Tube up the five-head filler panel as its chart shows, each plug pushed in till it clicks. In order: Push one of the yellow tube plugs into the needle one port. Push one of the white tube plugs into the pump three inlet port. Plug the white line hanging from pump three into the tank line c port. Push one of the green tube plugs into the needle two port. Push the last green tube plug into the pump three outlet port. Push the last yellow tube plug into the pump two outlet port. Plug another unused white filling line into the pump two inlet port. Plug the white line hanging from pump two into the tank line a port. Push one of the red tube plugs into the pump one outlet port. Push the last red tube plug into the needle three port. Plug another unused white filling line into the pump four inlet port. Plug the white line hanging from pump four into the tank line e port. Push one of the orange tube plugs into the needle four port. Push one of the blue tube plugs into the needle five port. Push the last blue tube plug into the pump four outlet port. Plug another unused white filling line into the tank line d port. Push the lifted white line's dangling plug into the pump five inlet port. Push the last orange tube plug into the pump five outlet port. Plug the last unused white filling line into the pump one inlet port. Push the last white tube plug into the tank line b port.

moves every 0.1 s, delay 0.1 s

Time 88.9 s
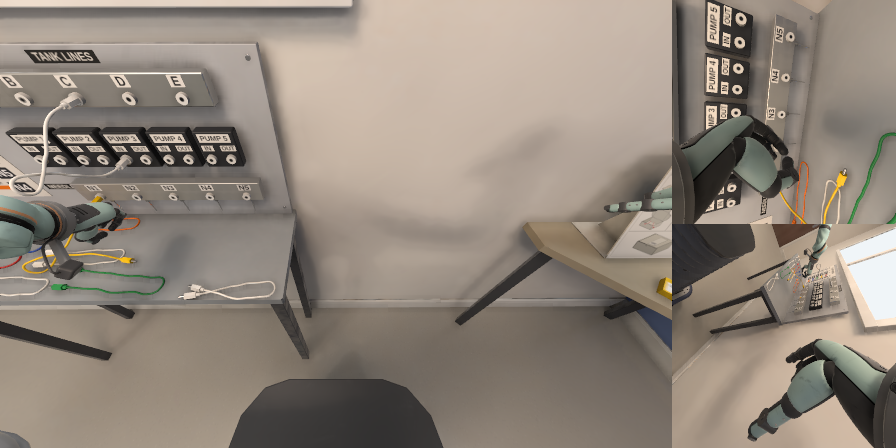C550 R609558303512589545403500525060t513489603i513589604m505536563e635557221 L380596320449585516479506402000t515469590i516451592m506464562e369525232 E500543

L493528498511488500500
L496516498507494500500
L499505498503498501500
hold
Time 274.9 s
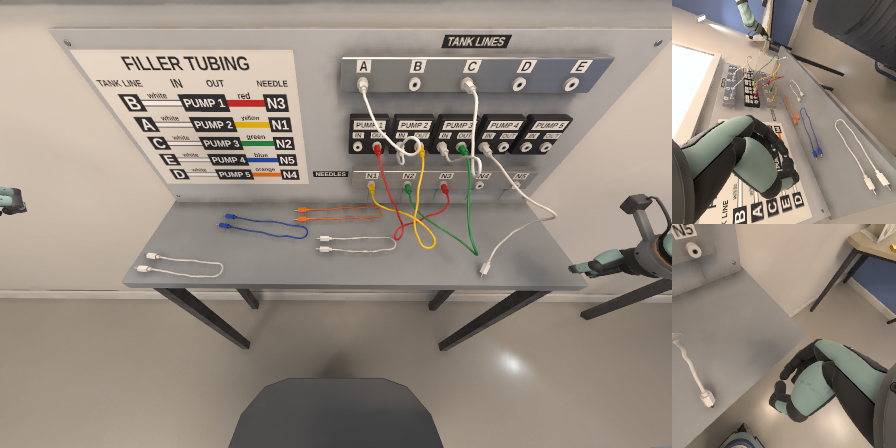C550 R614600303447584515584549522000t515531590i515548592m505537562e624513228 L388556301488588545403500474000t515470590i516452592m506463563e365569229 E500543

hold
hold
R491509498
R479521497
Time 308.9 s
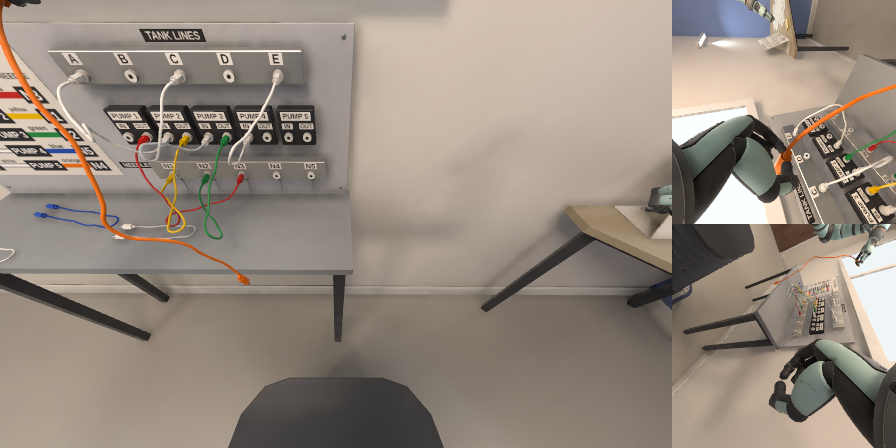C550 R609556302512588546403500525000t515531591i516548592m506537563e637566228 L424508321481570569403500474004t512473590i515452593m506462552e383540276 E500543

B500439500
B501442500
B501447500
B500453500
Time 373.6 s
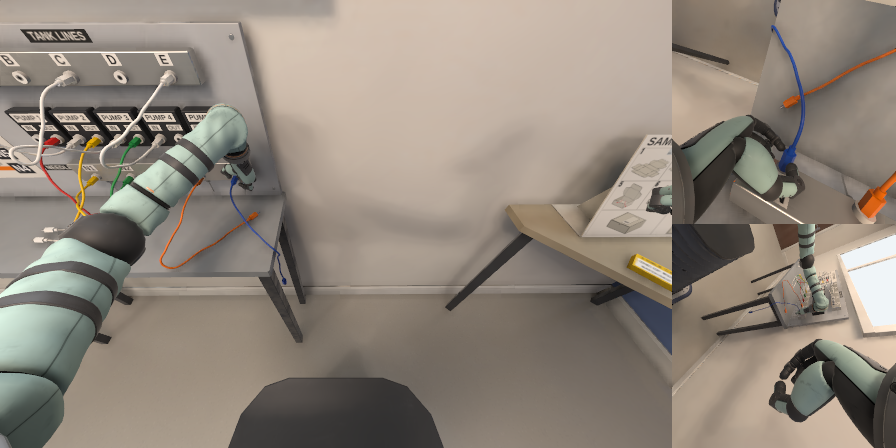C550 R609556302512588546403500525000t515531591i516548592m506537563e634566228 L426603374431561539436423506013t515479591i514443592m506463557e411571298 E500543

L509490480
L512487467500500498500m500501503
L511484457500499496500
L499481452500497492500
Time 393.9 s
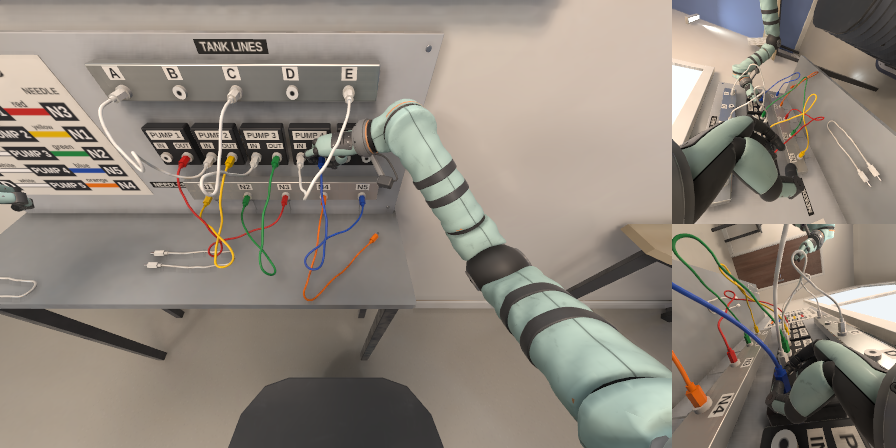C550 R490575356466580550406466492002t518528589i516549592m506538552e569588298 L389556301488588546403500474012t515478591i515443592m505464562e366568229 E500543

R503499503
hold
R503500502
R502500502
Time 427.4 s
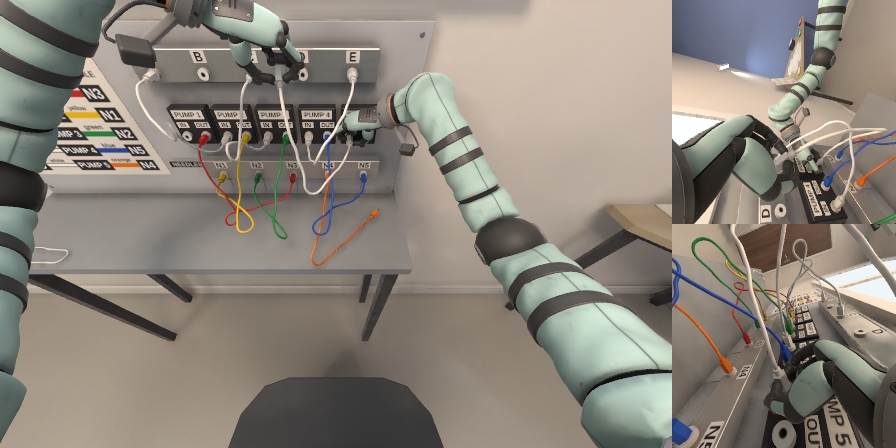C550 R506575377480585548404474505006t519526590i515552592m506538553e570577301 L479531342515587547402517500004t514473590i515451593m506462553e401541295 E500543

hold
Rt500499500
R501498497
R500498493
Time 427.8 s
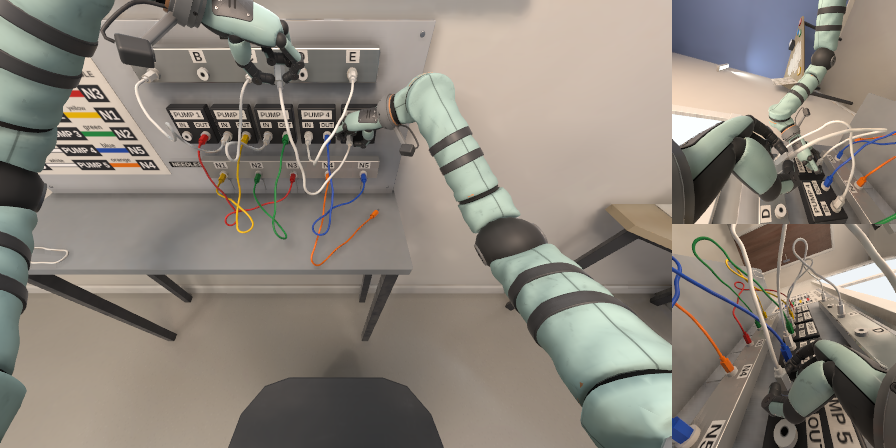C550 R506575377480585548404474505009t520524590i516553591m506538553e570577301 L479531342515587547402517500004t514473590i515451593m506462553e401541295 E500543

R499498489
R498498487
R498497487t498500500i499501500m500499504
R499498492t496501500m500500505
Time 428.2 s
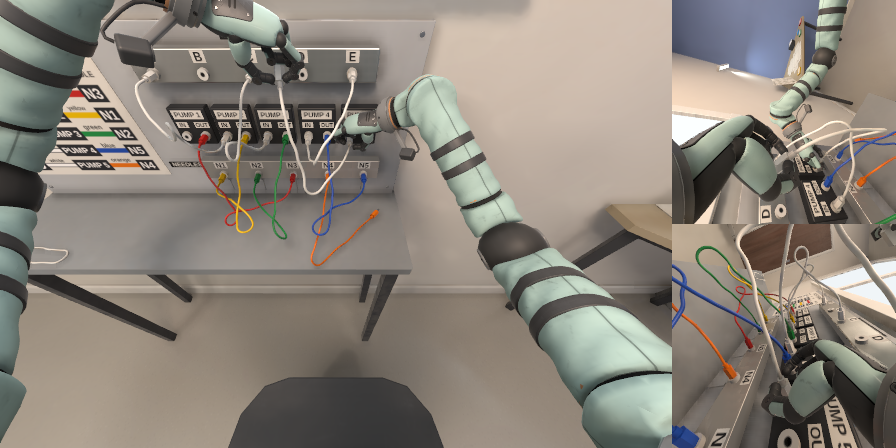C550 R506574372480585548404474505009t519524590i516553591m506538554e572579300 L479531342515587547402517500004t514473590i515451593m506462553e401541295 E500543

Rm500500505
Rm499500505
R501498498t498505500i500495500m499499505
R501498498
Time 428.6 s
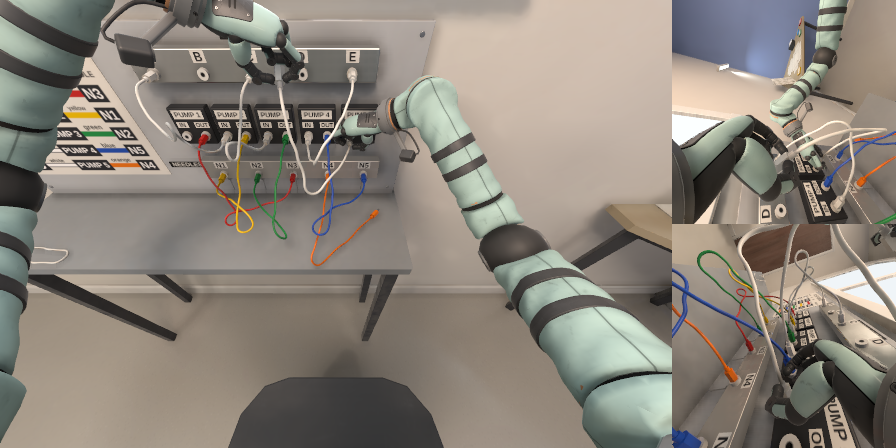C550 R506574371480585548404474505007t515526590i515553591m505537561e572579300 L479531342515587547402517500004t514473590i515451593m506462553e401541295 E500543

hold
Ri501495500m500500501
Rt500496500i500495500
Ri500495500
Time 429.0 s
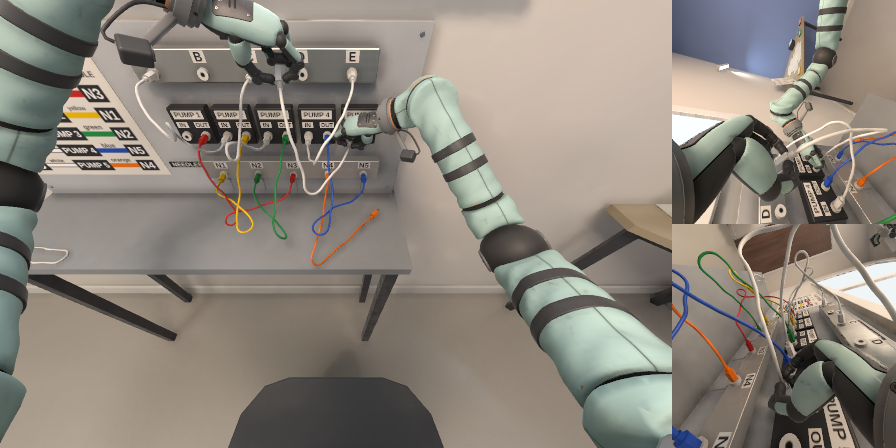C550 R506574371479585548404474505001t514529590i515548592m505536562e572579300 L479531342515587547402517500004t514473590i515451593m506462553e401541295 E500543

Ri500497500
Rt501508497i501494496m500500499
Rt502516493i503488491m500500497
Rt503521488i504483486
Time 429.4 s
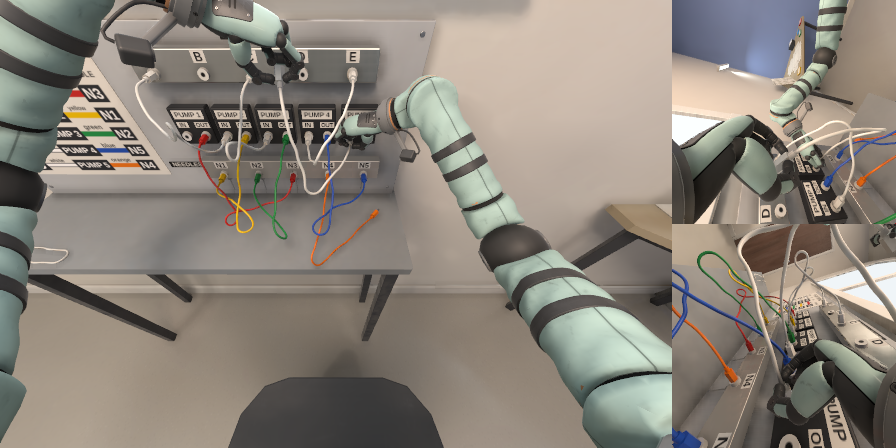C550 R506574371480585548404474505000t515529589i516545591m505536561e572579300 L479531342515587547402517500004t514473590i515451593m506462553e401541295 E500543

Rt502516492i503486490m500500497
Rt501512494i502489493m500500497
R500499500t501509496i502491495
R500499502t501510496m500500497
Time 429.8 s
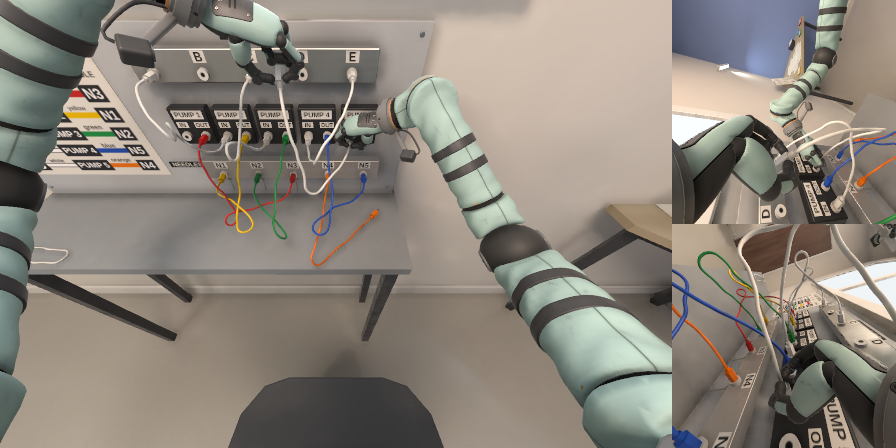C550 R505574371479585548404474505000t515530590i516545592m505536558e572579300 L479531342515587547402517500004t514473590i515451593m506462553e401541295 E500543

R501498504t501511495i502490494
R501499505t501513494i503488492m500500497
R501500505t501515492i503486490
Rt502516491i504484489
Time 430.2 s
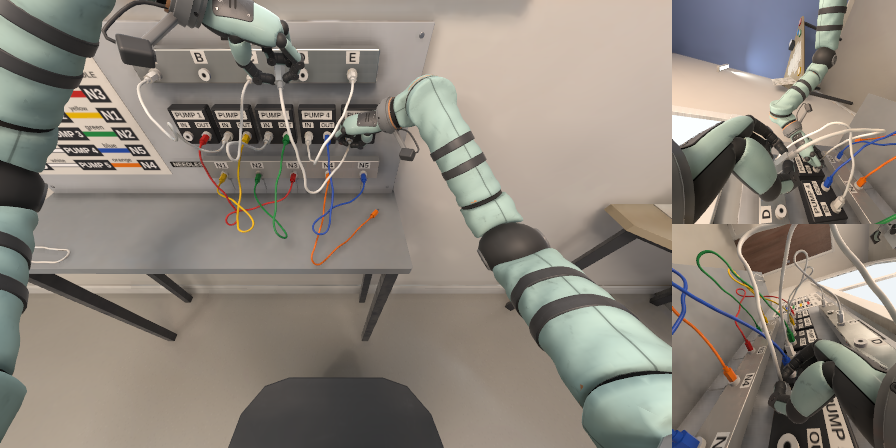C550 R506574373479585548404474505000t515530590i516545592m505536554e571579301 L479531343515587547402517500004t514473590i515451593m506462553e401541296 E500543

R501499504t502518489i504483487m500501499
Rt502520488i504481485m500501499
R501500505
R500500505
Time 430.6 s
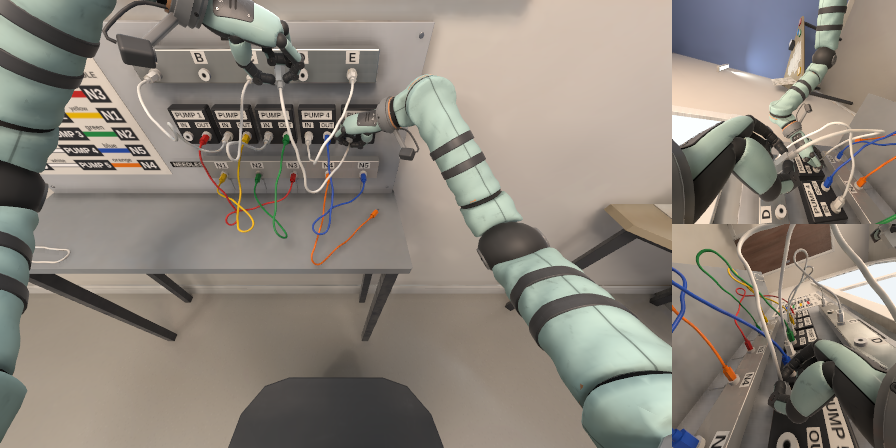C550 R506574374479585548404474505000t516530589i516545592m505537553e571578302 L479531343515587547402517500004t514473590i515451593m506462553e401541296 E500543

R500499505
R501499506
hold
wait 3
R501500501t501517491i503484488
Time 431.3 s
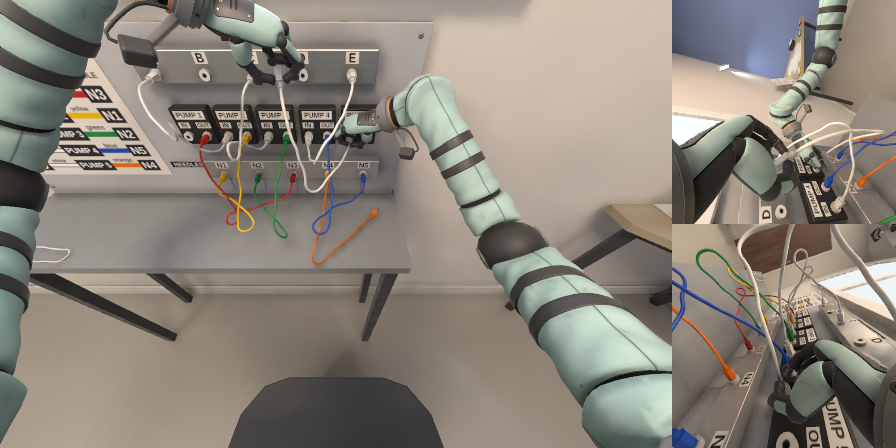C550 R506574374479585548404474505000t516530589i516545592m505537553e571578302 L479531343515587547402517500004t514473590i515451593m506462553e401541297 E500543

R501500497t500514493i502487491
R500500496t500512494i502488492
Rt501511495i502489493
R500498498t500506497i501494495m500500502
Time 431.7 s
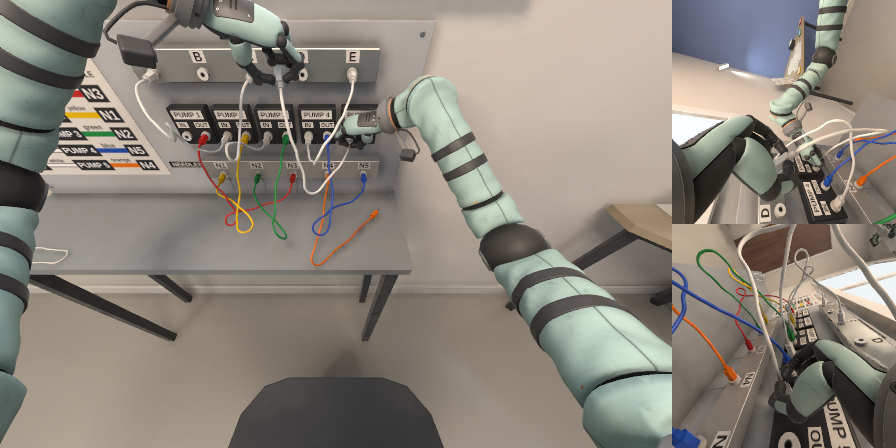C550 R506575372480585548404474505000t515531590i516545592m505537553e572579300 L479531342515587547402517500004t514473590i515451593m506462553e401541295 E500543

R500498499t499498500i499504499m500500505
Rt499492501i499511500m500499507
Rt499491502i498512500m500500504
Rt499492501m500500502
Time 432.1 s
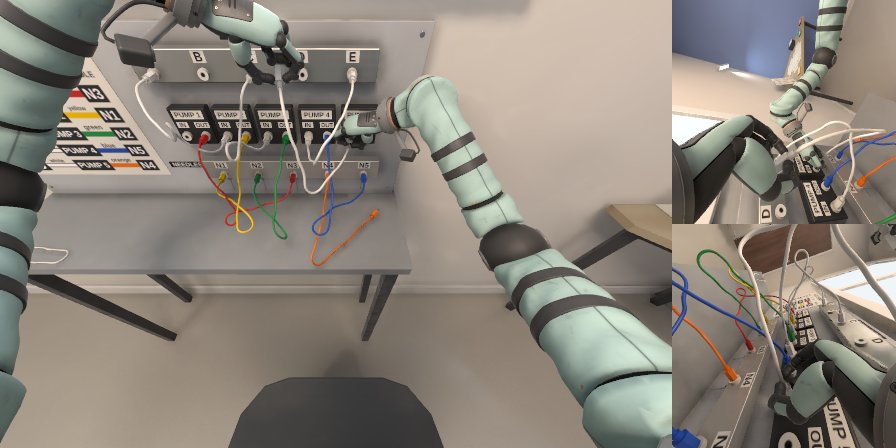C550 R506574372480585548404474505008t515525590i515554592m505537559e572579300 L479531342515587547402517500004t514473590i515451593m506462553e401541295 E500543

Rt500497500m500500503
Ri500501500
Ri500499500
R501498498i500499500 Lt500494498
hold
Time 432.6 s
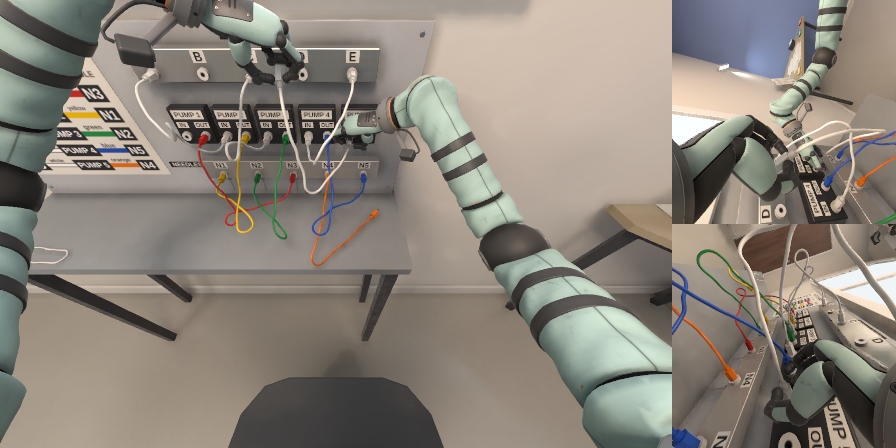C550 R506574372480585548404474505012t514522590i514557592m505537562e572579300 L479531342515587547402517500004t514473590i515451593m506462553e401541295 E500543

hold
hold
R504493493 L502503505498500500500
R508487486 L503508512497500500500
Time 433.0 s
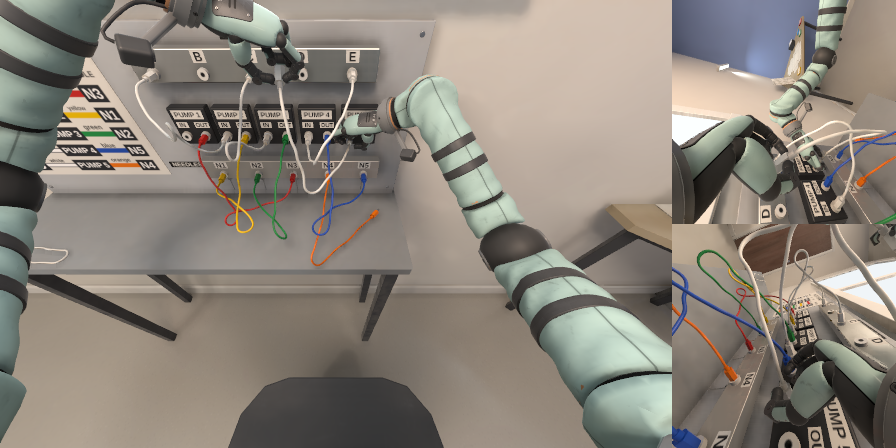C550 R506573371480585548404474505012t514522590i514557592m505537562e573579300 L479532343515587546402517499004t513473590i515451593m506462553e402541295 E500543

R517485480 L505513518495501500500
R527486476t500502500i500497500 L506515522494501500500t500493497i502508495
R538494473500501500500t500505500i501495500e531509485 L506515525493501500500t500491496i502509494
R546502472500504499500i501495500e536514478 L505515526492501500500t501490495i503511493
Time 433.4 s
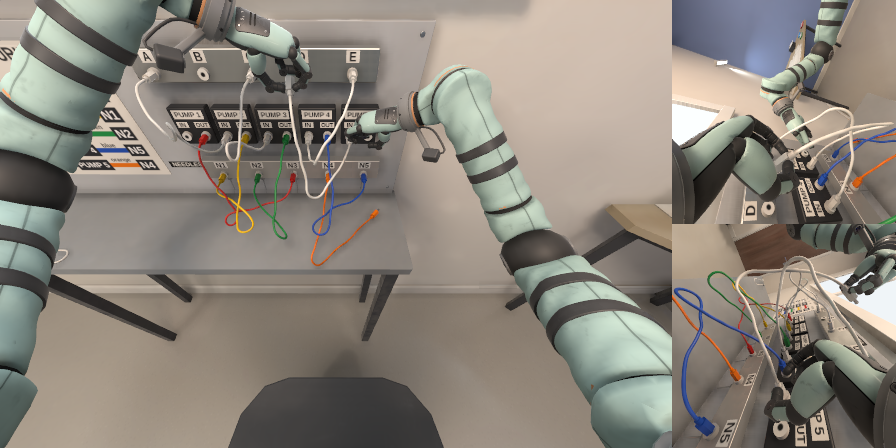C550 R518569361480585549404474506009t515524590i515555592m505537562e585581295 L481539353516591537402518499004t513473590i515451593m506462553e408544299 E500543

R547509472500512499500i501495500e538517471 L505513526494501500500t501489494i502512492
R545516473501519498500t500502500i500496500e536519467 L504510526497500500500t502488494
R540522475502523496500i500497500e530520465 L502507523498500500500t503487493i496510494
R533528479501525496500t500496500i499505500e521521467 L500504519i498511493
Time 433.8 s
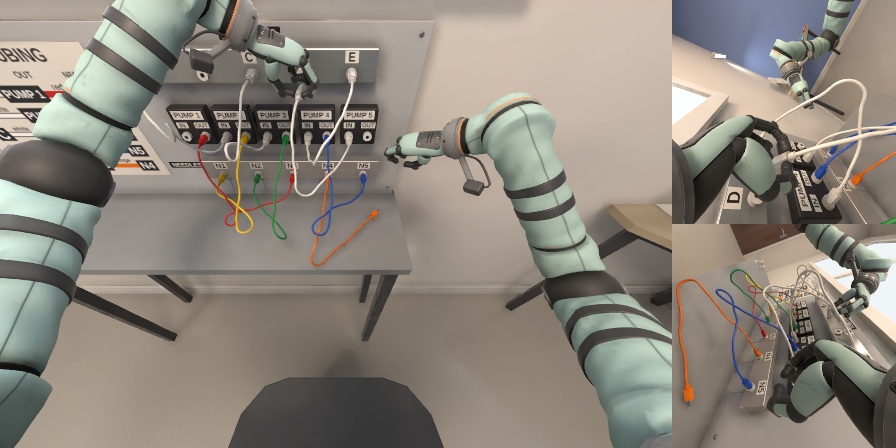C550 R537576350496584554408476530003t515527590i515550592m505537562e600589281 L482544365517594530402518499003t512473590i519452592m506462553e417544303 E500543

R523534484501524496500t500495500i499507500e508525470 L499500514
R513540489501521496500e497529475 L499499510
R504537494500516497500e490526481 L499498506t503489495
R498530497500511498500 L499498502t503488494i503513492
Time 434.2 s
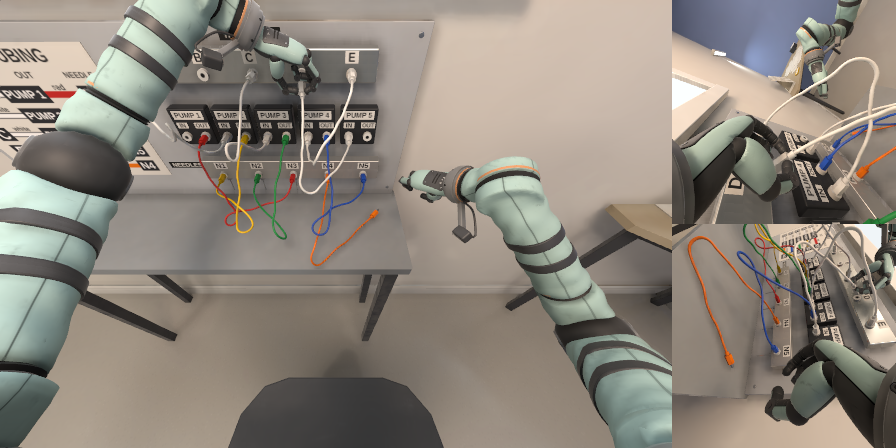C550 R545593346517583553420480557011t515523590i514556592m505537562e601601270 L482545370517594530402518499004t513473590i515451593m506462553e421543304 E500543

R497516498500506498500 L499498500501499500500t502492496i502509494
R498504498500502499500 Lt501495497i501506496
hold
hold
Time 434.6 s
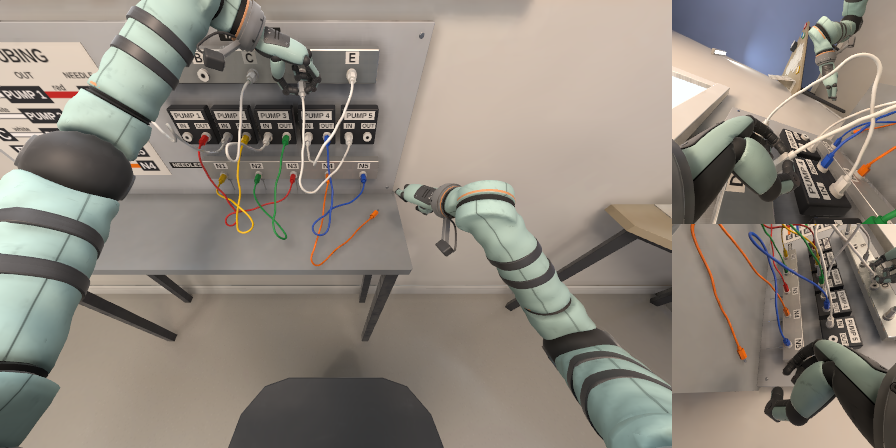C550 R544597346521583552423481561011t515523590i514556592m505537562e599604268 L482545371516594530402518499004t514473590i515451592m506462553e421543304 E500543

hold
hold
R499499500 L499498498
L498498499
hold
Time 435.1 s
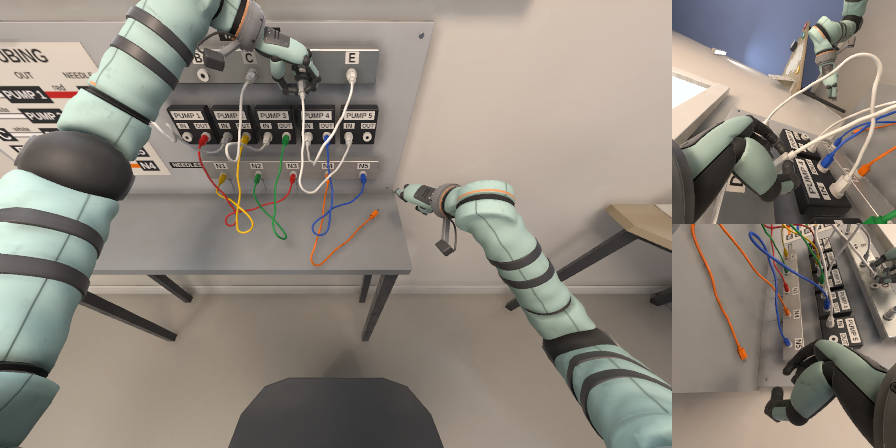C550 R544597346521583552423481561011t515523590i514556592m505537562e598604268 L482545371516594531402518499004t514473590i515451592m506462553e421543304 E500543

hold
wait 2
L501500500
L502501501
L502500502
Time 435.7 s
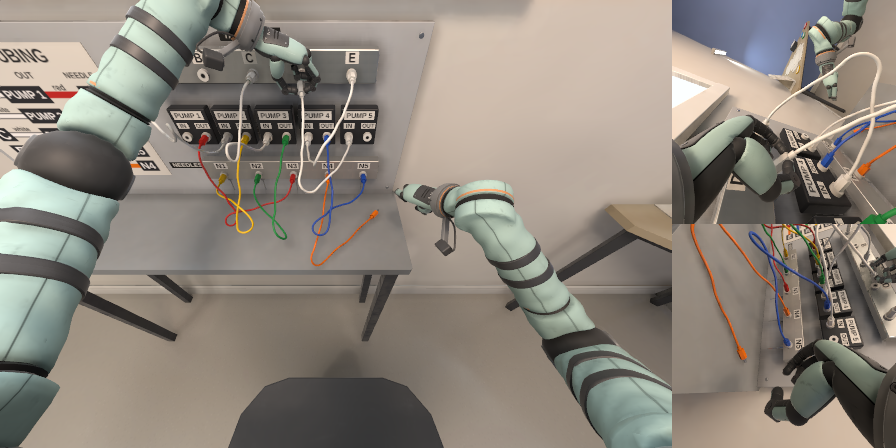C550 R544597346521583552423481561011t515523590i514556592m505537562e598604268 L482545371517594530402518499004t514473590i515451592m506462553e422543304 E500543

L500497503
L499497503501500500500
L500497501
L499494499
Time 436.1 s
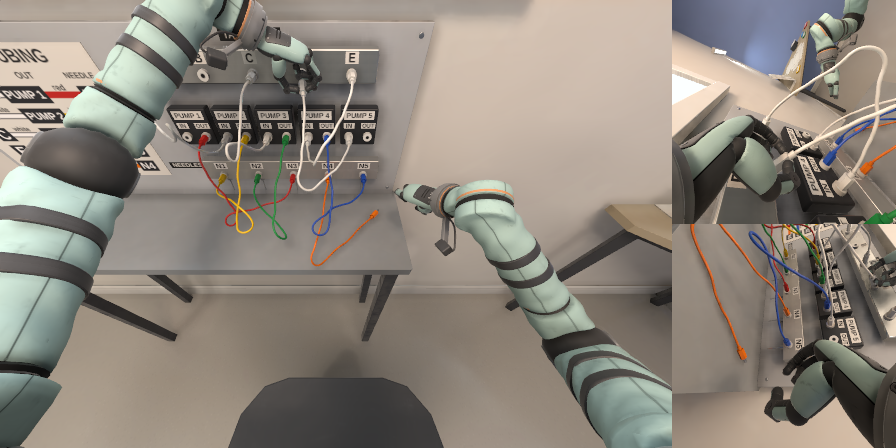C550 R544597346521583552423481561011t515523590i514556592m505537562e598604268 L483545373517594531402518499004t514473590i515451592m506462553e424542305 E500543

L498492498
L498491498
L498490499t500492497i502507496
L498492501t500491496i502509495
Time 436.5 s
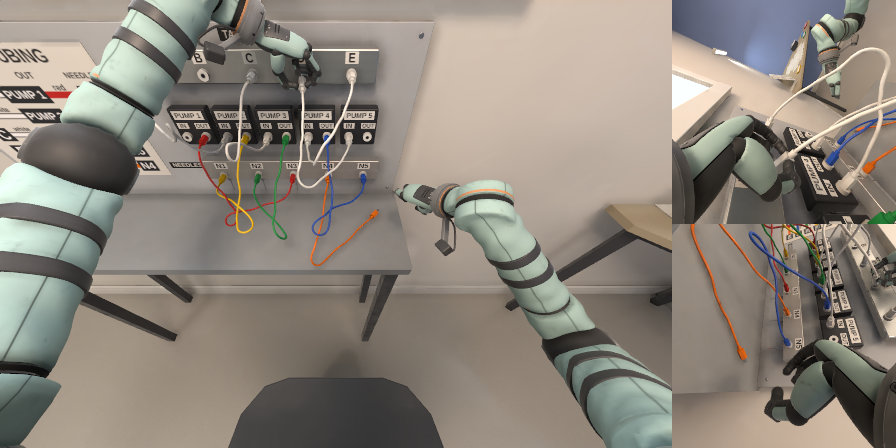C550 R544597346521583552423481561011t515523590i514556592m505537562e598604268 L482542373516594531402518499005t515474590i515451592m506462553e424540305 E500543

L498495502t500489495i502510494
Lt499488495i501511494
Lt500487494i502512493
L499498501i503513492
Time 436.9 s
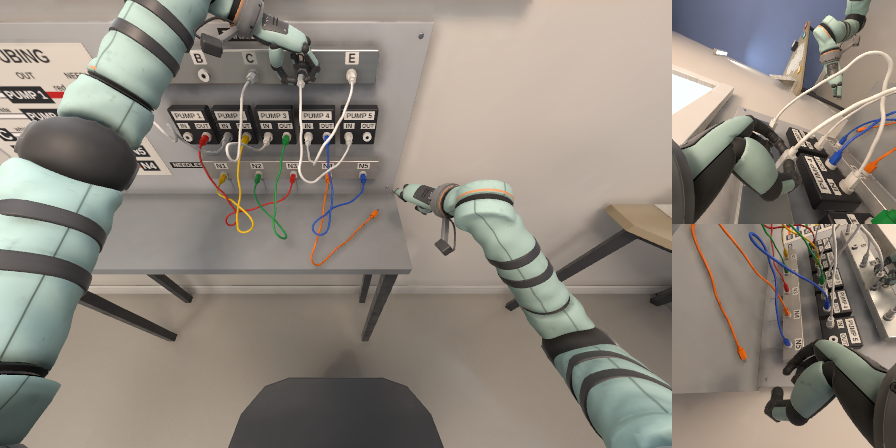C550 R544597346521583552423481561011t515523590i514556592m505537562e598604269 L482541374516594531402518499004t515473590i515451592m506462553e425539305 E500543

Lt499487493
hold
hold
L498498498
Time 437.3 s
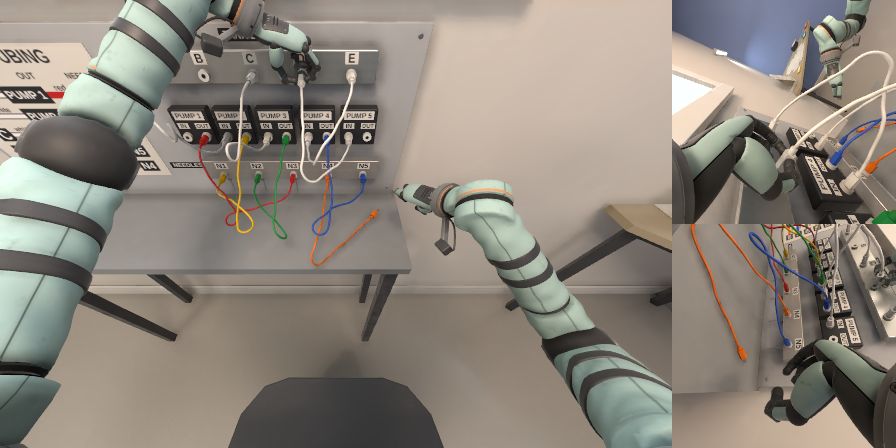C550 R544597346521583552423481561011t515523590i514556592m505537562e598604269 L482541374516594531402518499004t516473590i515451592m506462553e425539305 E500543

L499498495
L499499492
L499499491t500491496i502510494
L500498490t500495498i502507496
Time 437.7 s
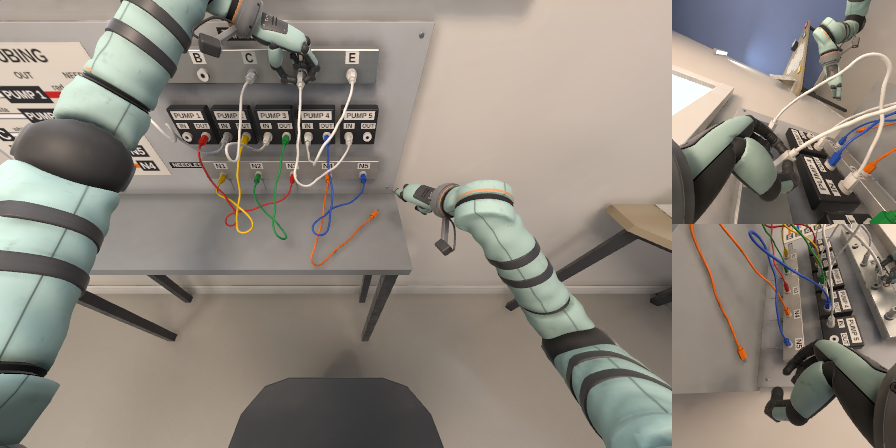C550 R544598346521583552423481561011t515523590i514556592m505537562e598604268 L482541371516594531402518499004t514473590i515451592m506462553e422540304 E500543

L500498491
hold
Li501507496
hold
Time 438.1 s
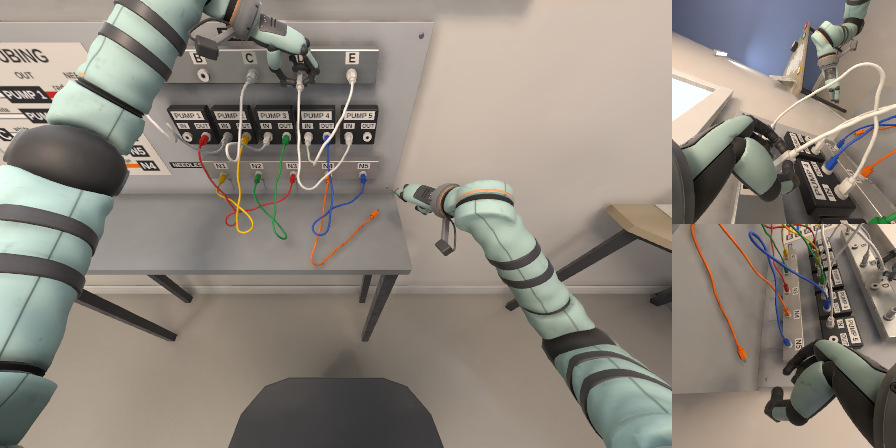C550 R544597346521583552423481561011t515523590i514556592m505537562e599604268 L482541369516594531402518499004t513473590i516451592m506462553e421541304 E500543

hold
hold
hold
L499498498
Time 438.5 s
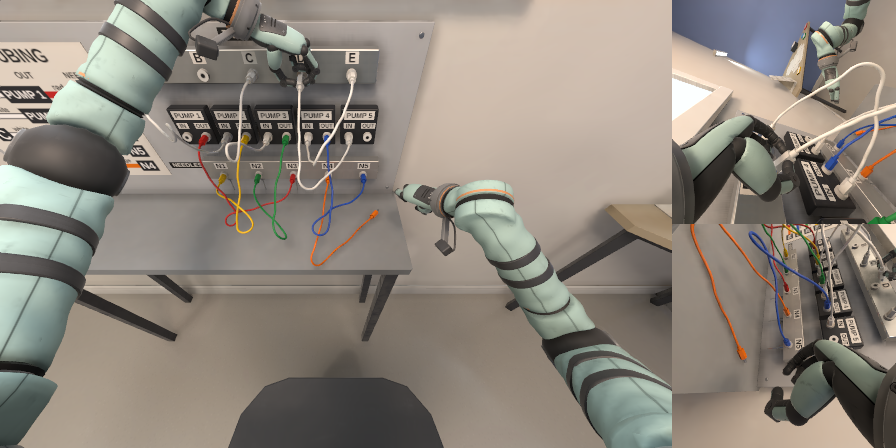C550 R544597346521583552423481561011t515523590i514556592m505537562e598604268 L482541369516594531402518499004t513473590i516451592m506462553e421541304 E500543

hold
hold
L499501501
L499504503
L498506504
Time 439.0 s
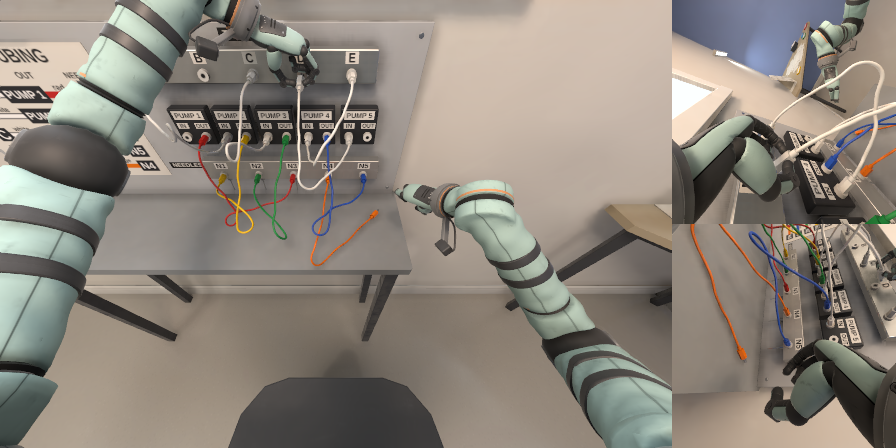C550 R544597346521583552423481561011t515523590i514556592m505537562e598604268 L482542370517594531402518499004t513473590i516451592m506462553e421541304 E500543

L498505504
L499502502
hold
hold
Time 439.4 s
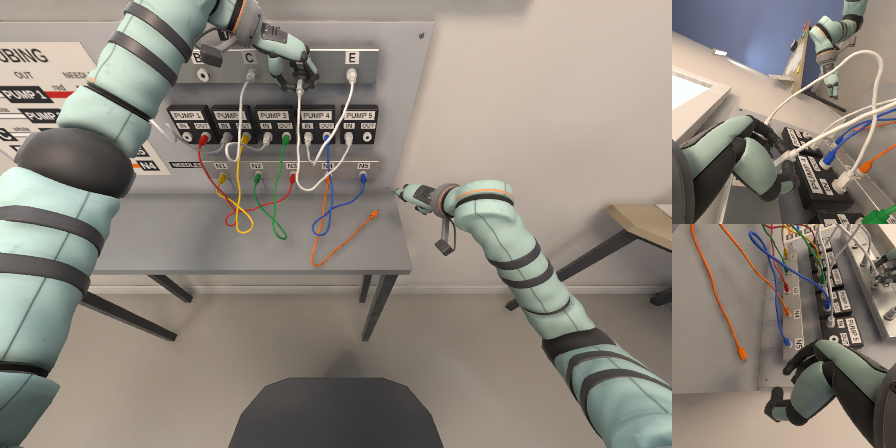C550 R544597346521583552423481561011t515523590i514556592m505537562e598604268 L481544372517594531402518499004t513473590i516451592m506462553e422542304 E500543

L499497500
L499497502499500500500
L500497503
L500497502
L500496501500497500500
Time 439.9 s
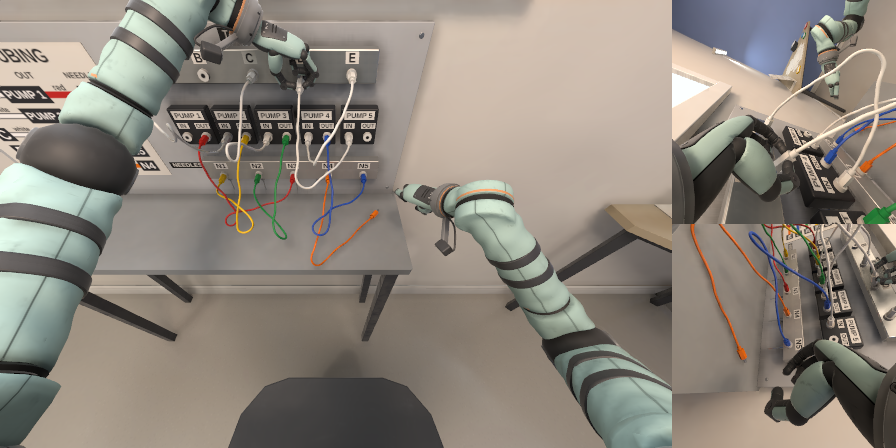C550 R544597346521583552423481561011t515523590i514556592m505537562e598604268 L481543373517594530402518499004t513473590i516451592m506462553e424540305 E500543

L500494500500495500500
L499493500500494500500t501492497i501508496
L499493500499494500500t501491496i501509495
L500494501499496500500t501490495i502510494
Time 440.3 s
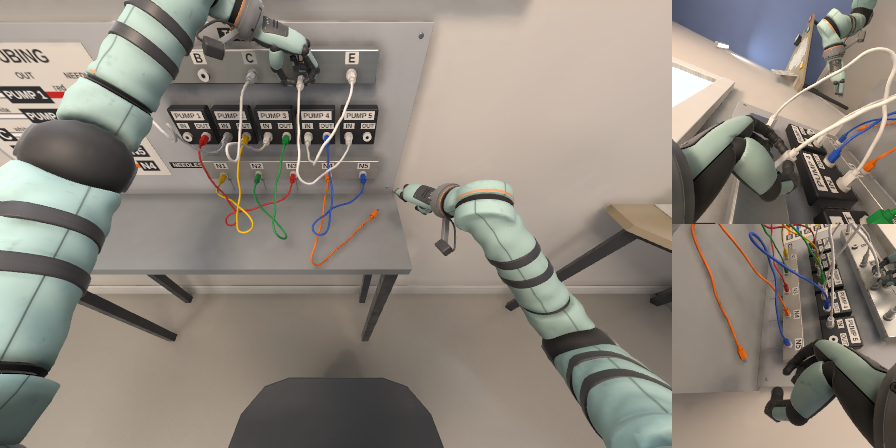C550 R544597346521583552423481561011t515523590i514556592m505537562e598604269 L481542374514594531402517492005t514473590i516451593m506462553e424539305 E500543

L499495502500498500500t501488494i502512493
L499497501500499500500t501487493i502513492
hold
hold
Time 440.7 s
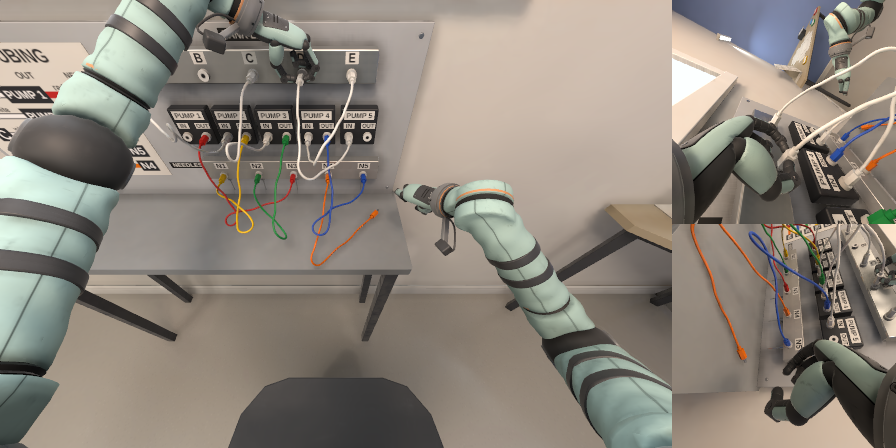C550 R544597346521583552423481561011t515523590i514556592m505537562e598604269 L482541374513594530402517489004t513473590i516451593m506462553e425538305 E500543

Li503514491
hold
hold
hold
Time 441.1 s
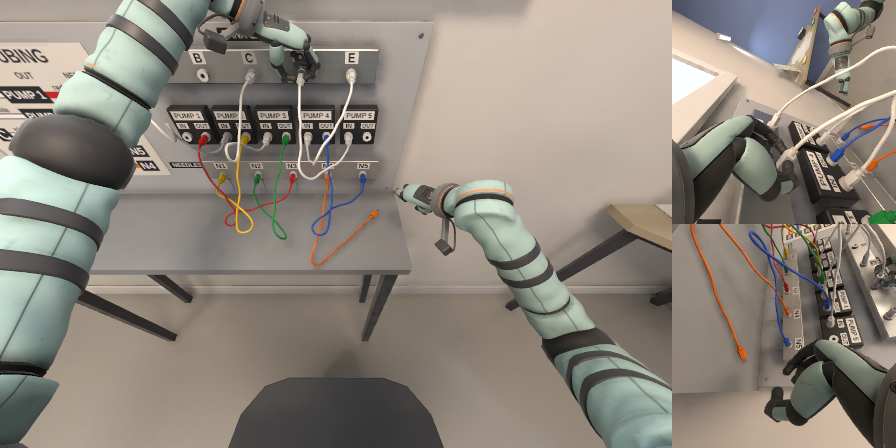C550 R544597346521583552423481561011t515523590i514556592m505537562e598604268 L482541374513594530402517489004t514473590i516451593m506462553e425538304 E500543

hold
hold
hold
L499497498506497500500t503482490i503517487
L500497498511495500500t503481489i503518486
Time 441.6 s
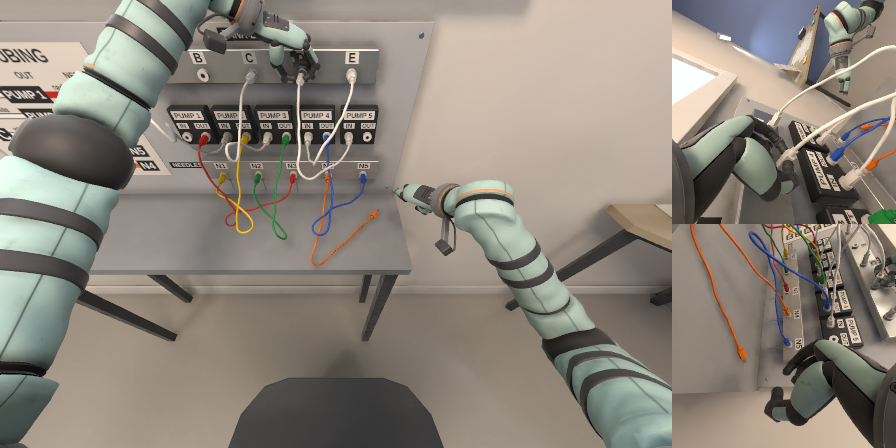C550 R544597346521583552423481561011t515523590i514556592m505537562e598604268 L482541375513593534402518488004t514473590i516451593m506462553e423539304 E500543

L499498500508497500500
L498498503t503480488
L498497504
L498497505
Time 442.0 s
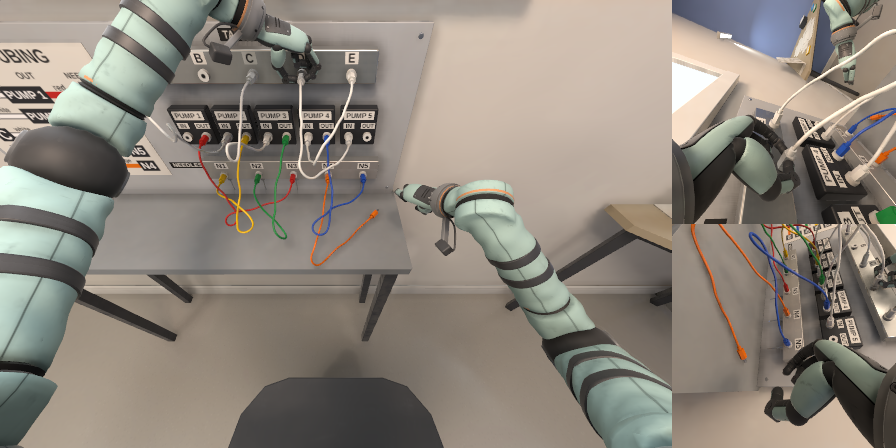C550 R544597346521583552423481561011t515523590i514556592m505537562e598604269 L482541376511591540403518487004t514473591i516451593m506462553e421541305 E500543

L497498505
L497499505
L497499505
L497499505
